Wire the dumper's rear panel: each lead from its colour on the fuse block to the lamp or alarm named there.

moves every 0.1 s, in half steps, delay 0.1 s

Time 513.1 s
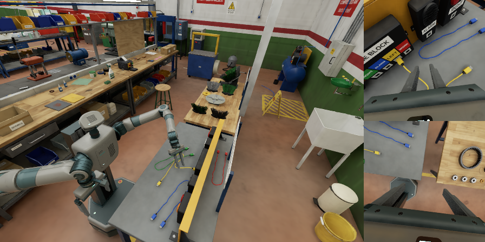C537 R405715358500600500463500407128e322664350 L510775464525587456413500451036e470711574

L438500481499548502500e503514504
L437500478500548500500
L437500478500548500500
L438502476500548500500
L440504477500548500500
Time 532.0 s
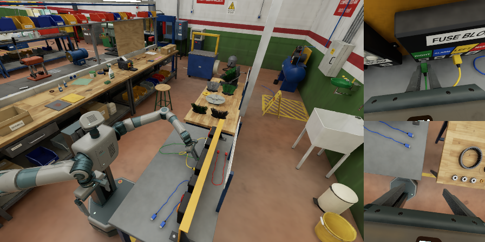C537 R405715358500600500463500407128e322664351 L552788497546587481463500407021e471720578

L518498491
L524498492
L524498492
L523498494
hold
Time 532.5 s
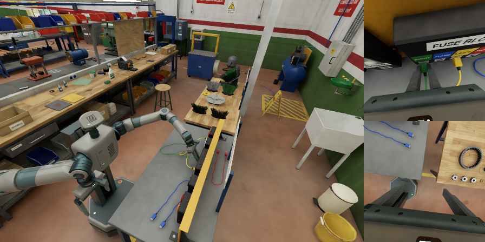C537 R405715358500600500463500407128e322664351 L554788496544588482463500407021e472721575

hold
L509498500
L500498504e496494507
L495498504
L494498503
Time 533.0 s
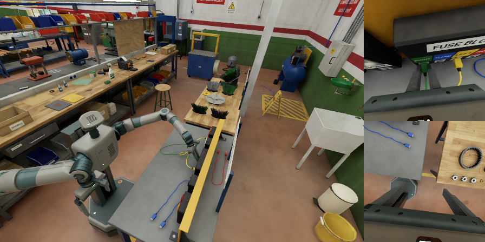C537 R405715358500600500463500407128e322664351 L555788496546587481463500407021e472720575

L494496503
hold
hold
L494496503500500500515
hold
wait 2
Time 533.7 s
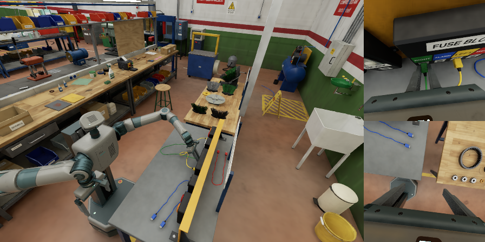C537 R405715358500600500463500407128e321664351 L555788496547586481463500407021e471720576

L494496503
hold
L497496501
L489482503
L478464511
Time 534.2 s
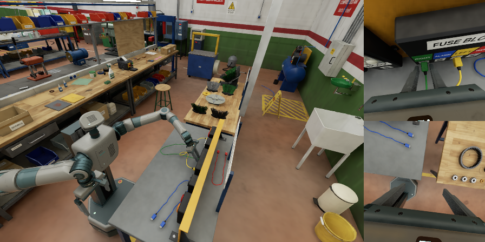C537 R405715358500600500463500407128e322664351 L554788496547587482463500407036e471720577

L465442531500498500500
L455434555
L454442587500494500500
L455458612500492500500e448488590
L462478629500488500500
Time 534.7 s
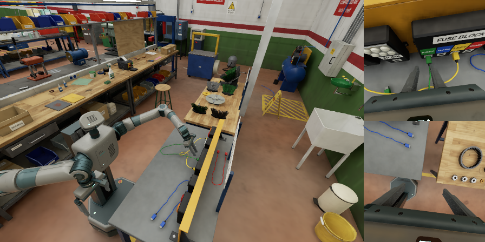C537 R405715358500600500463500407128e322664351 L546776509548586483466500406036e464716590

L467490636500488500500
L470500638501486503500
L474506640501486503500
L477516637502486501500
L484526634500488500500e439534572
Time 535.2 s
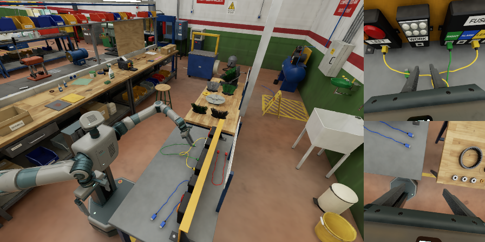C537 R405715358500600500463500407128e322664351 L540777540549586488476500403036e451721610

L498542616500490500500
L509552591500492500500
L518554557
L519546528
L513530509
